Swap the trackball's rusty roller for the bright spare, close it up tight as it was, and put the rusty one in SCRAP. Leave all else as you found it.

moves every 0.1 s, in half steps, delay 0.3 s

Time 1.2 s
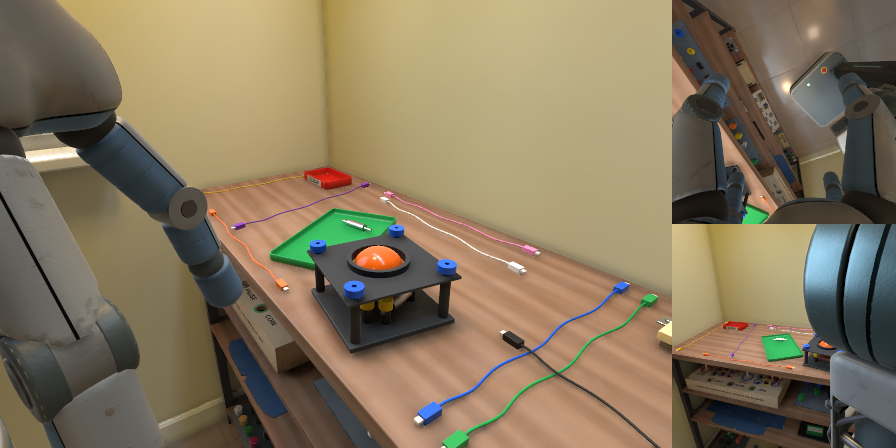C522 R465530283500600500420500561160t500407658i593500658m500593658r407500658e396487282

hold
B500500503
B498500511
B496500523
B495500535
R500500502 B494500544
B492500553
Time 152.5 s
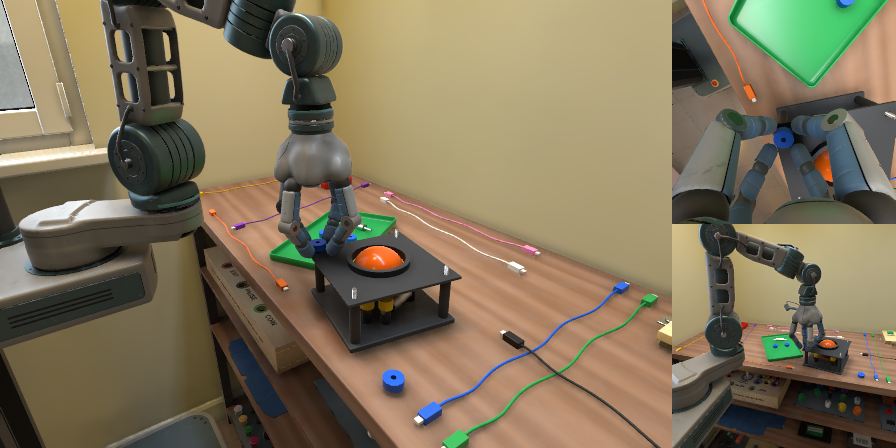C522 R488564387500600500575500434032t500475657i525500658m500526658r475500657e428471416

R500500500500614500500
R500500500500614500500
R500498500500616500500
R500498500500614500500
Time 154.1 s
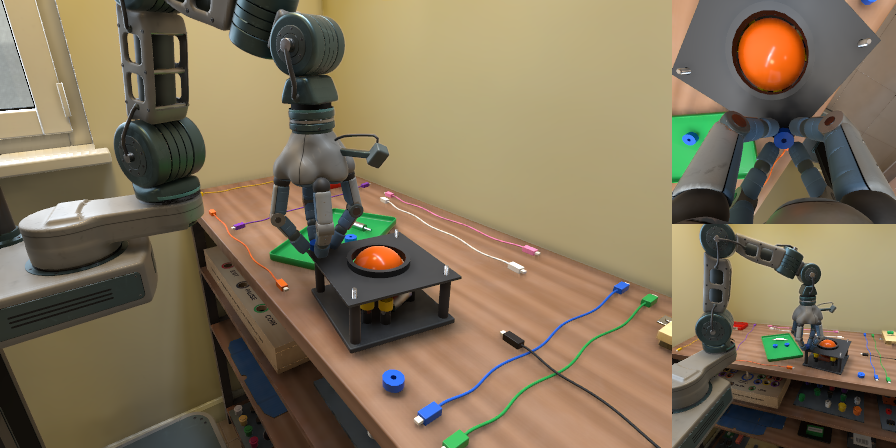C522 R488564387500600500403500477023t500479658i521500658m500521658r478500657e430472421

R500502500500412500500t500507496i490500495m500488494r511500495
R500500500502390500500t500511495i485500492m500483491r517500492
R500500500502386500500t500512494i483500490m500481490r518500490
R500500500500386500500
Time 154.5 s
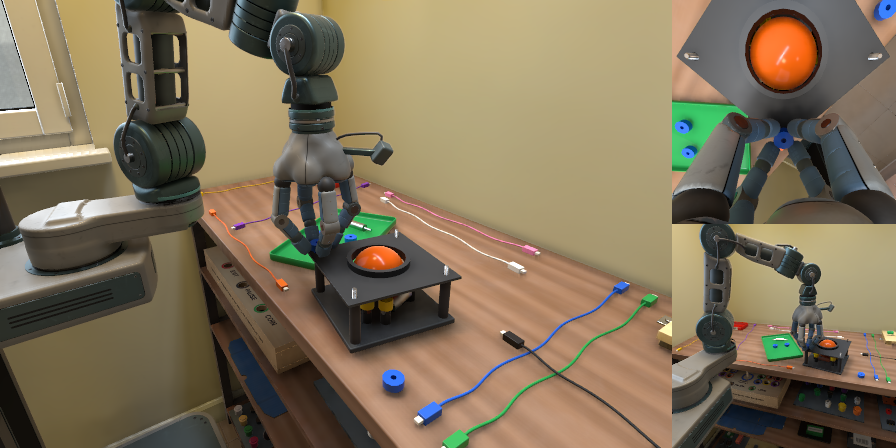C522 R488564387500600500411500455020t500480658i519500658m500520658r479500658e430472421

R500498500500386500500i484500491r517500491
R500498500500386500500
R500498500500386500500
R500498500500386500500
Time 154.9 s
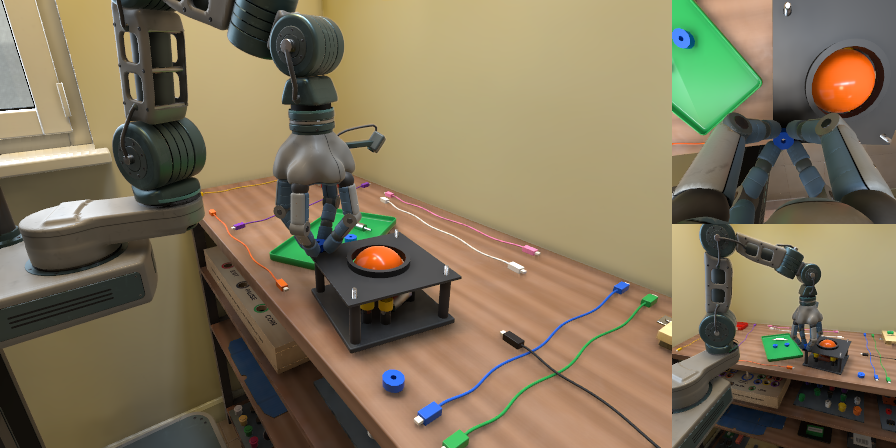C522 R488564387500600500472500404018t500482657i518500657m500518657r481500657e429472419

R500498498500384500500
R500498498502384500500
R500498498500386500500
R500498498500386500500
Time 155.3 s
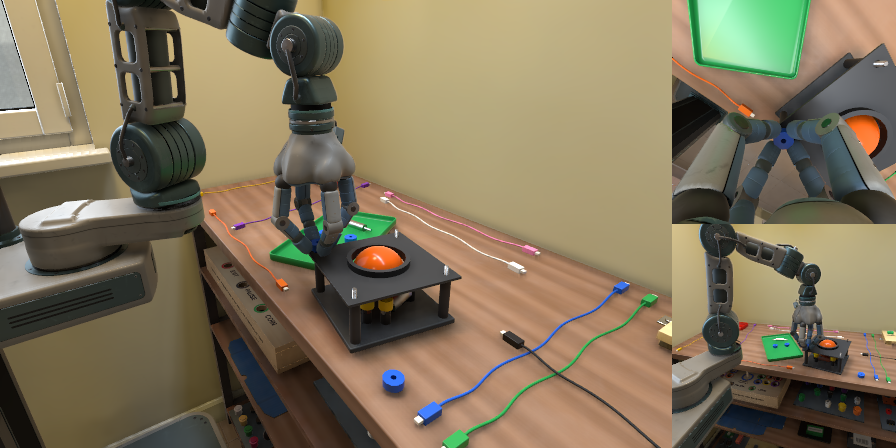C522 R488564387500600500544500410018t500482657i518500657m500518657r481500657e428471417

R502498498500386500500
R502498498500386500500
R502498498500386500500
R502498498500386500500
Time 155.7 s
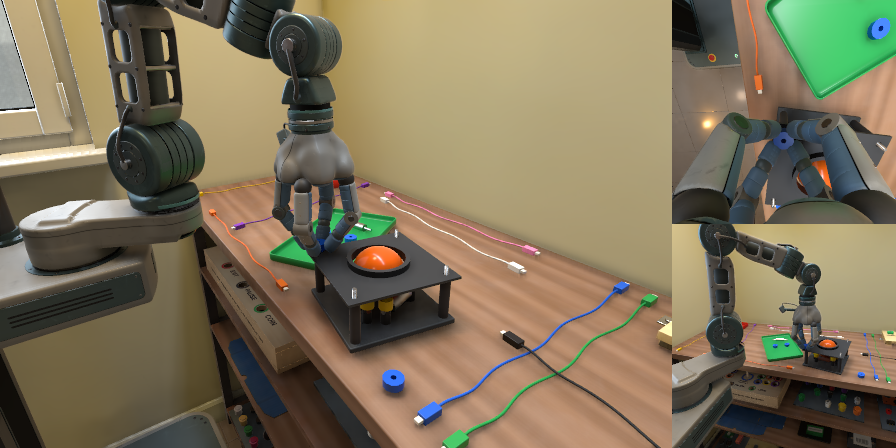C522 R488564387500600500599500483018t500482657i518500657m500518657r481500657e427471415

R502498500500386500500
R502498500500386500500
R502498500500386500500
R502498500500386500500
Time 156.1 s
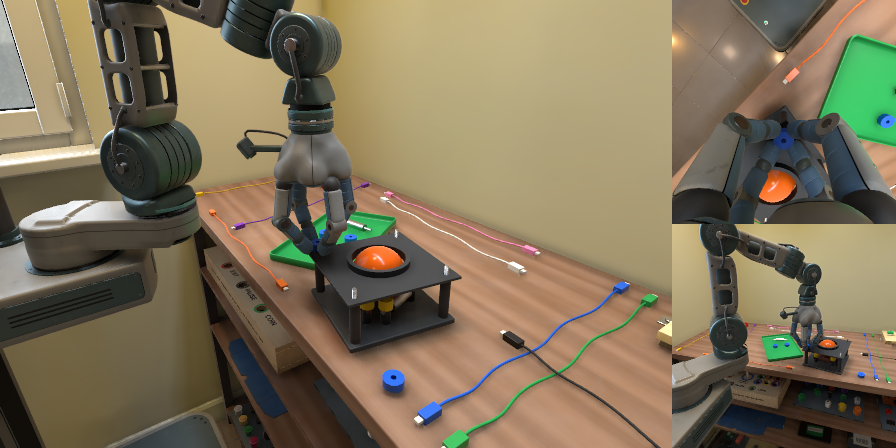C522 R488564387500600500585500553018t500482657i518500657m500518657r481500657e425471411

R502498500500386500500
R502498500500386498500
R502498500500386498500
R502498500500384500500
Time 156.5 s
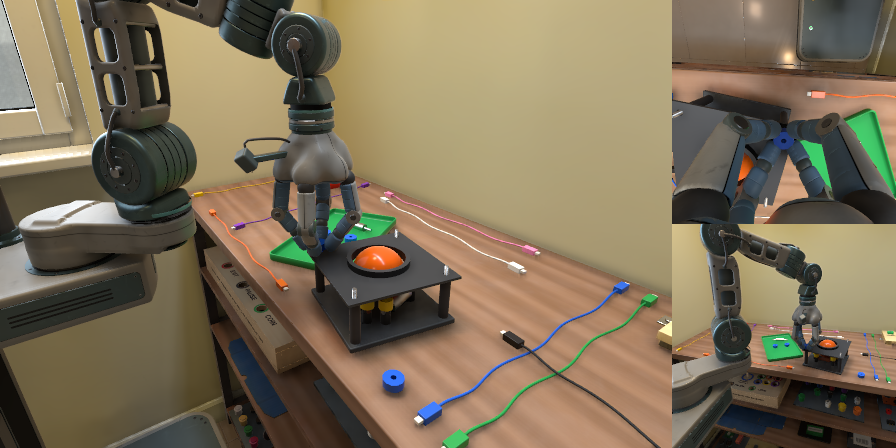C522 R488564387499600500508500600018t500482657i518500657m500518657r481500657e424471406

R502498500500392500500
R502498500502432500500
hold
R502498500500496500500
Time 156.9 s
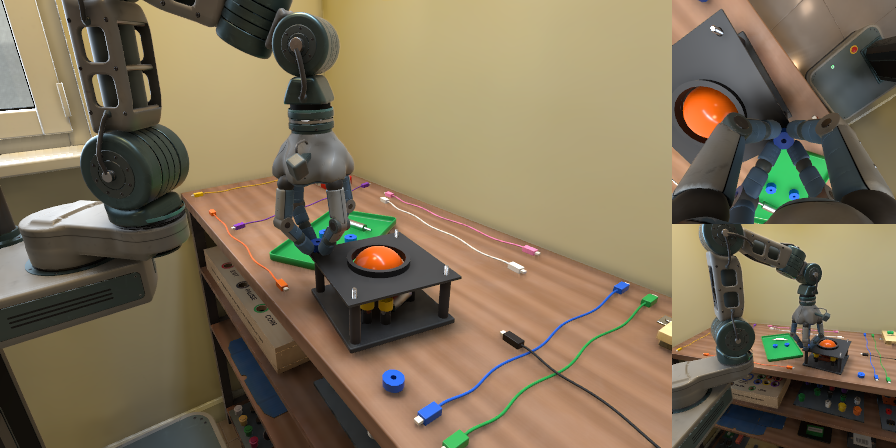C522 R488564387500600500439500579018t500482657i518500657m500518657r481500657e423471401

hold
hold
Rt500508496i487500494m499486493r513500494
R502498500500510500500t500503499i496500498m500495498r504500498
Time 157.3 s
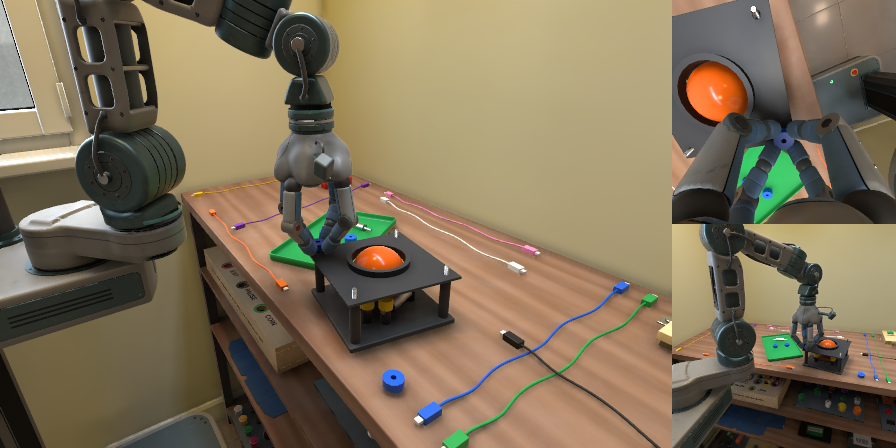C522 R488564387500600500418500557017t500482657i518500657m500518657r481500657e422471399

R502498500500548500500t500499500i501500500m500501500r499500500
R500498502500590500500t500497500i503500500m500503500r497500500
R500500502500612500500t500495500i505500500m500504500r495500500
R500500500498616500500t500494500i506500500m500505499r495500500
R500500500498616500500r497500500
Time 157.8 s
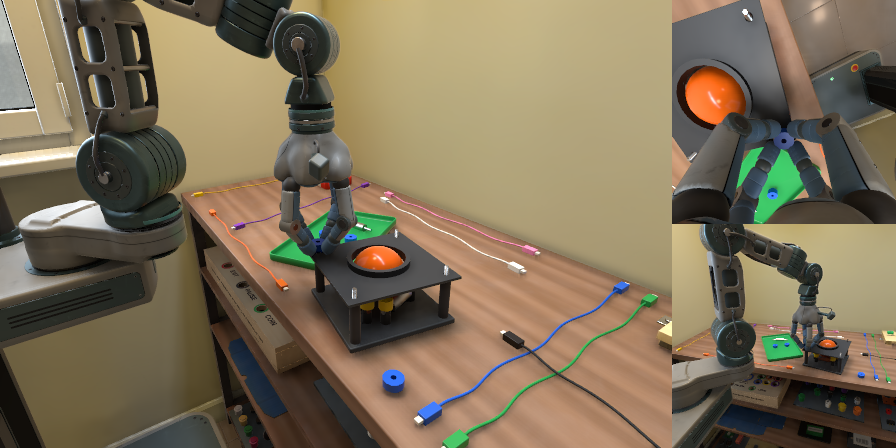C522 R488564387500600500426499567020t500481657i519500657m500520658r480500657e423471400

R500500500500614500500i502500500
R500500500500614500500m500501500
R500500500500614500500
R500500502500614500500
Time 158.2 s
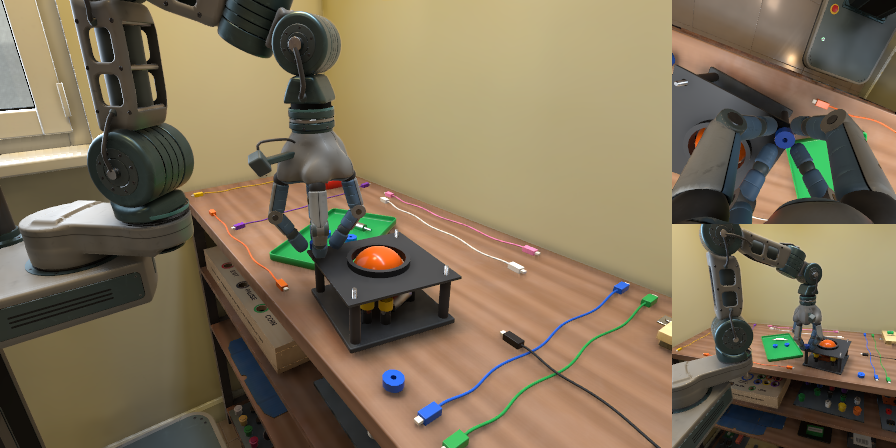C522 R488563387500600500500500600031t500475657i525500658m500525657r475500657e424471405

R500500500500614500500
R500500500500614500500
R500500500500614502500
R500500500500614500500
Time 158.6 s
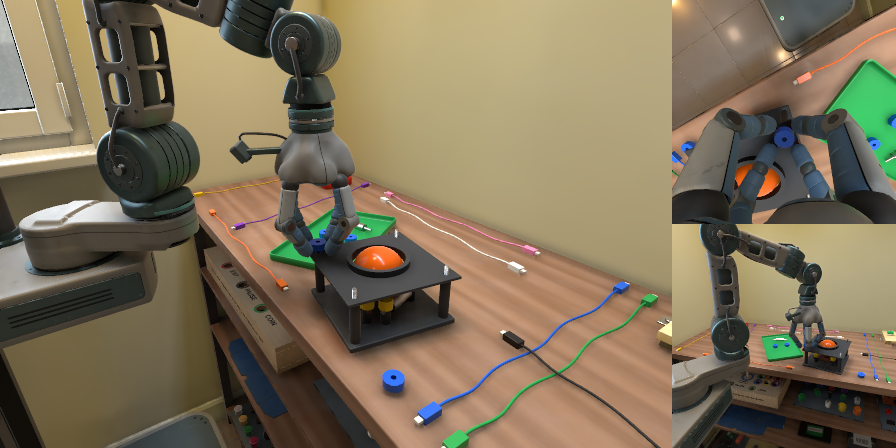C522 R488563387500600500574500567033t500474657i526500658m500526657r475500657e425471409

R500500500500614500500
R498500500500614500500
R500500500500614500500
R500500500500614500500
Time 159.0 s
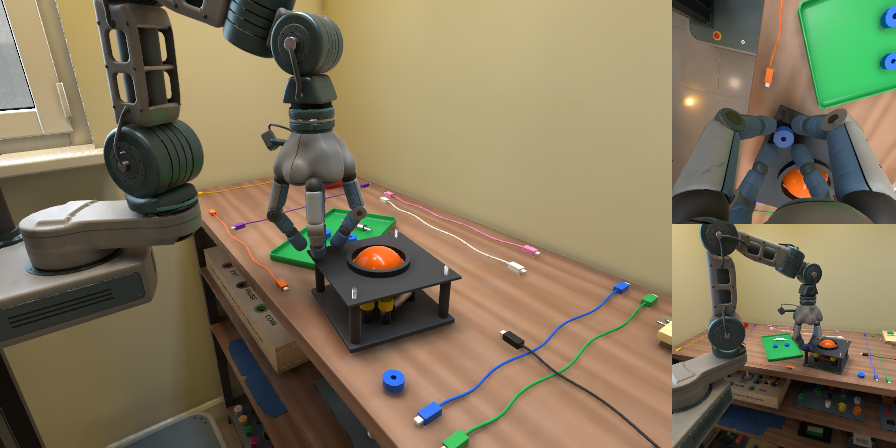C522 R488563387500600500600500490033t500474657i526500658m500526657r475500657e427471413

R500500500500614500500
R500500500500614500500
R500500500500614500500
R500500500500614500500
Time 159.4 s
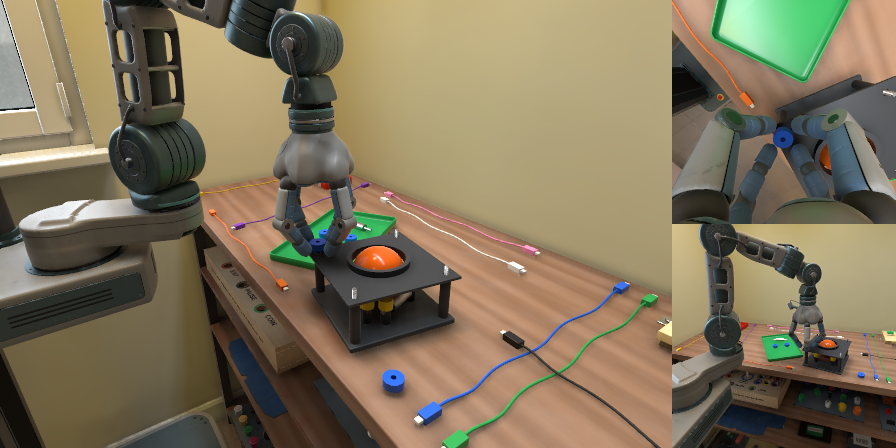C522 R488563387500600500560500420033t500474657i526500658m500526657r475500657e428471416

R500500500500614500500
R500498500500614500500
R500498502500614500500
R500500502498614500500
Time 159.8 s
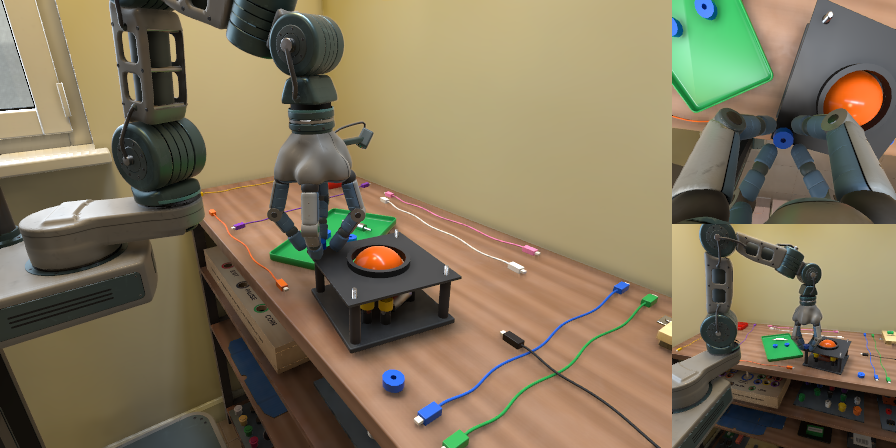C522 R488564387500600500480500402033t500474657i526500658m500526657r475500657e429472419

R500502500498608500500
R500500500500568500500
R500498500500526500500
hold
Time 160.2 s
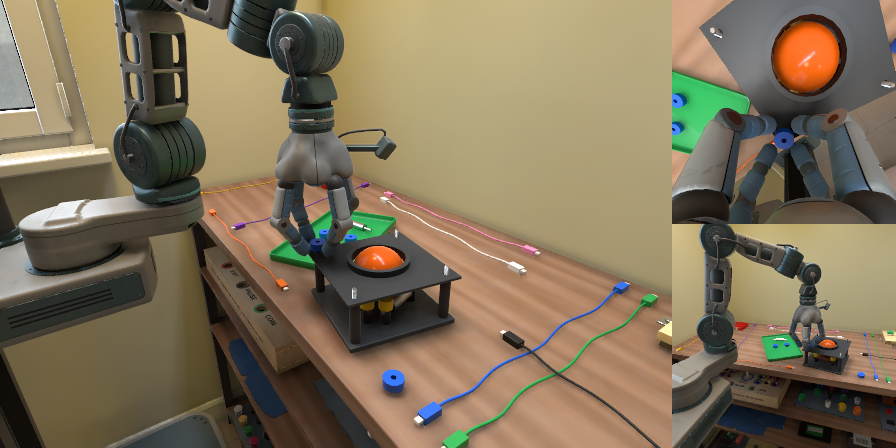C522 R488563387500600500414500449033t500474657i526500658m500526657r475500657e430472421

R500500500
Rt500504500i495500500m500495500r504500500
hold
Rt500504500i495500500m500495500r504500500
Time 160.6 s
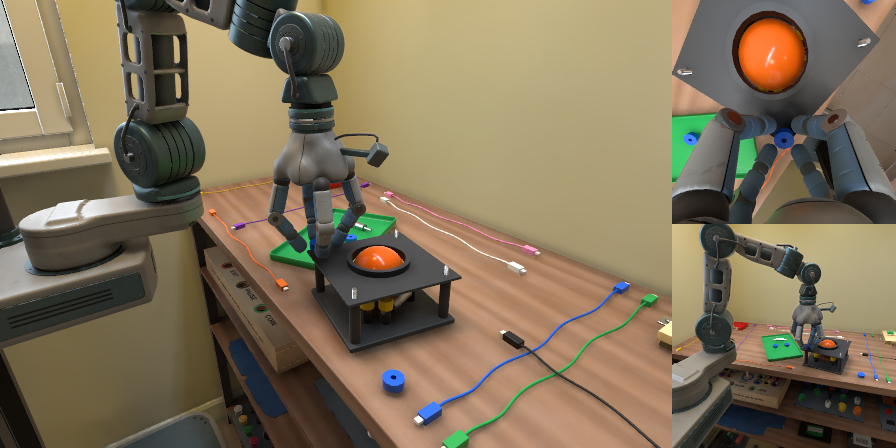C522 R488563387500600500403500478033t500474657i526500658m500526657r475500657e430472421

R500500500500498500500t500504500i495500500m500495500r504500500
R500500500500490500500t500504500i495500500m500495500r504500500
R500500500500452500500t500504500i499500500m500500499r499500500
R500500500500412500500t500501499i496500498m500496498r503500498
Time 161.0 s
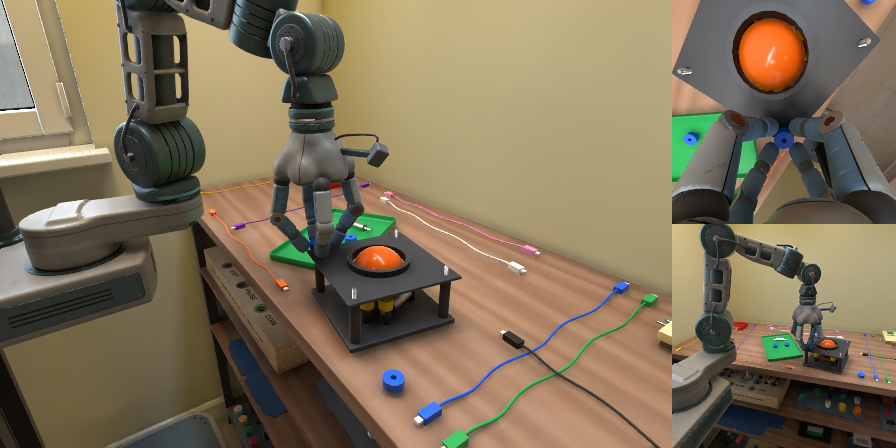C522 R488563387500600500403500477026t500478657i522500658m500522657r478500657e430472421

R500502500500390500500t500505497i488500494m500488494r511500495
R500500500500386500500t500510495i482500491m500482492r518500492
R500500500502386500500t500511495i481500490m500481491r518500491
R500500500502386500500
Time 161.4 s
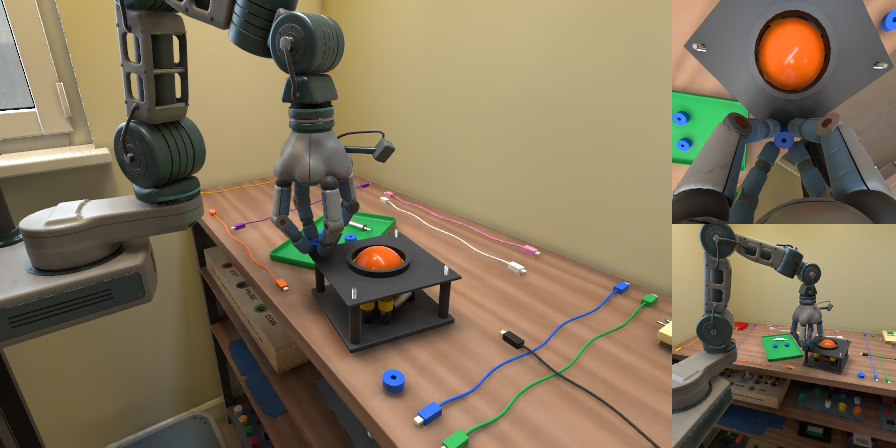C522 R488563387500600500415500447021t500481658i520500658m500521658r479500657e430472421

R500500500500386500500t500510495
R500500500500386500500
R500500500500386500500
R500500498500384500500
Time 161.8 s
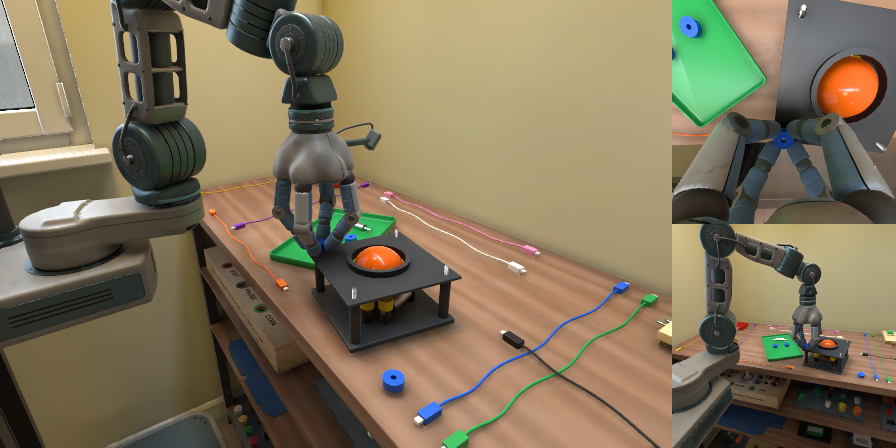C522 R488563387500600500483500402018t500482657i518500657m500519657r481500657e429472419

R500500498500384500500
R500500498500386500500
R502500498500386500500
R502498498500386500500
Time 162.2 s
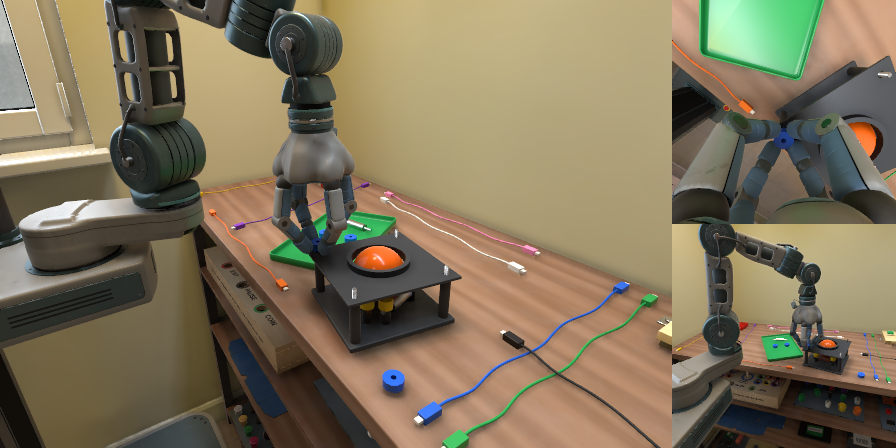C522 R488563387500600500562500421018t500482657i518500657m500519657r481500657e428471417

R502500498500386502500
R502500500500386500500
R502500500500386500500
R502498500500386500500
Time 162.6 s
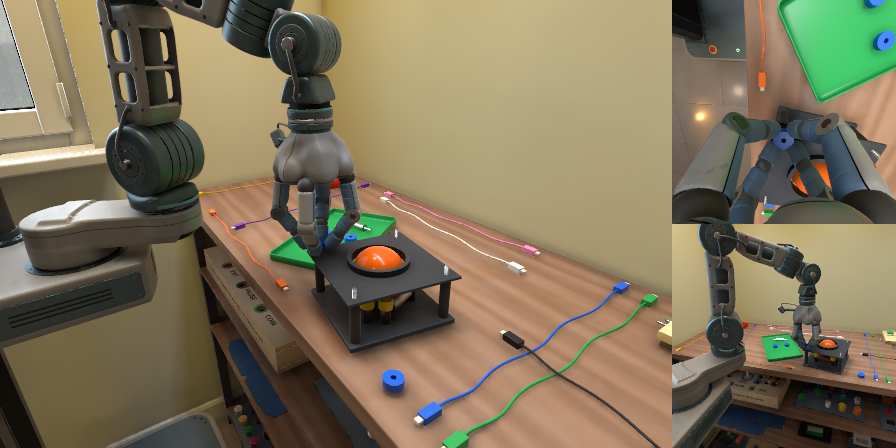C522 R488563387500600500600500493018t500482657i518500657m500519657r481500657e426471414

R502500500500386500500
R502500500500386500500
R502498500500386500500
R502500500500386500500
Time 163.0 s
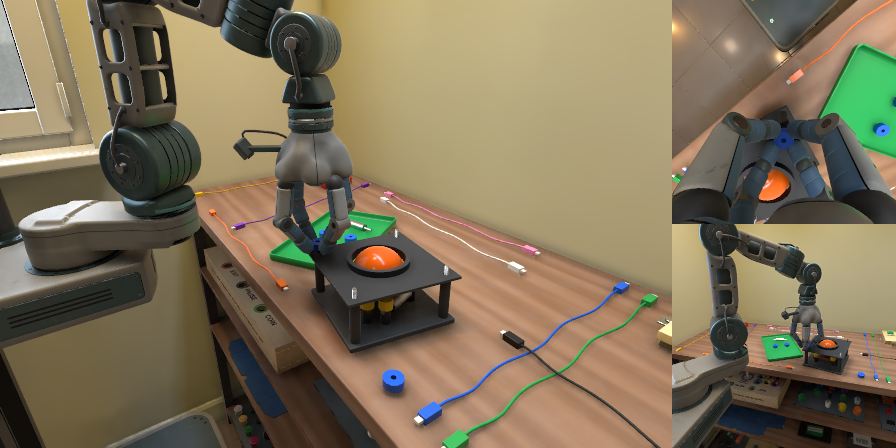C522 R488563387500600500572500569018t500482657i518500657m500519657r481500657e425471410

R502500500500384498500
R502498500500384498500
R502500500500386500500
R502500500500394500500
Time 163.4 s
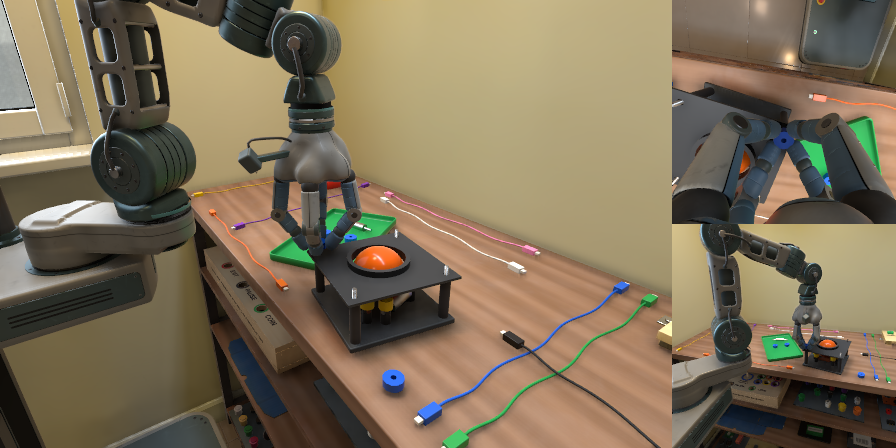C522 R488563387499600500497500600018t500482657i518500657m500519657r481500657e424471405

R502498500500432500500
hold
R500500500500496500500
hold
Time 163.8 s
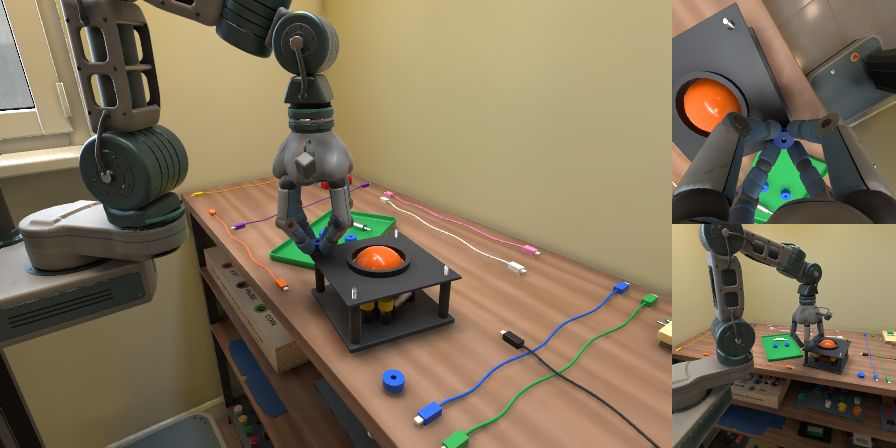C522 R488563387500600500425500566018t500482656i518500657m500519657r481500657e422471400

hold
Rt500507496i486500493m500486493r513500494
R502500500500510500500t500503499i495500498m500495498r504500498
R502500500500548500500t500499500i501500500m500501500r499500500
R500500500500590500500t500497500i503500500m500503500r497500500
